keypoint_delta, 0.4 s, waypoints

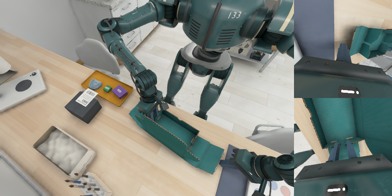R 2 583 283, 11 97 -21, -61 -10 -79, 24. L 264 606 89, -43 88 21, -68 -47 56, 0. Base. Camera 646, -4 83 55, 100 5 0

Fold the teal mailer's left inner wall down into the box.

R500505500502501504497500497 L480479513506506494506504494
